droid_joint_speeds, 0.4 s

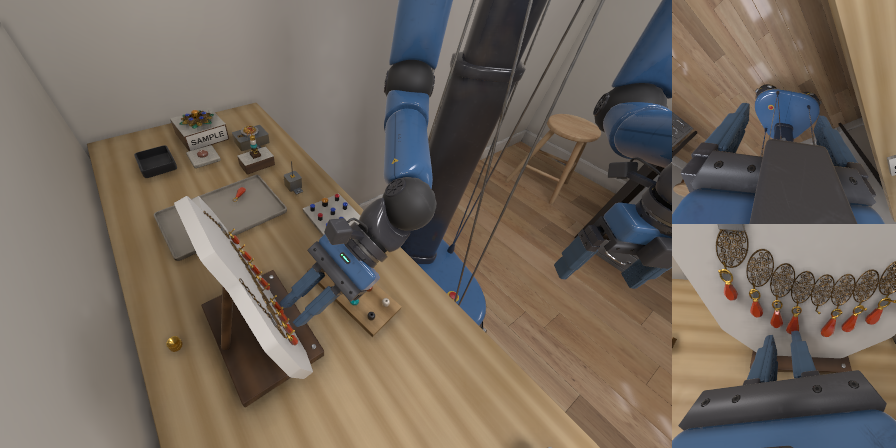R joints 0 1 89 -48 -57 -131, 564 -357 84, 54 -63 -56, -64 -74 21, 23. L joints -18 7 106 0 -114 18, 451 97 122, 0 0 -100, 0 -100 0, 94. Torso joints 802. Base. Camera 773 -291 509, -67 -6 -74, -13 99 4

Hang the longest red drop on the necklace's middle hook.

[-0.14, -0.26, 0.57, 0.09, -0.52, 0.56, 0.76, 0.00, 0.00, 0.00, 0.00, 0.00, 0.00, 0.00, 0.000, 0.000, 0.000, 0.000]
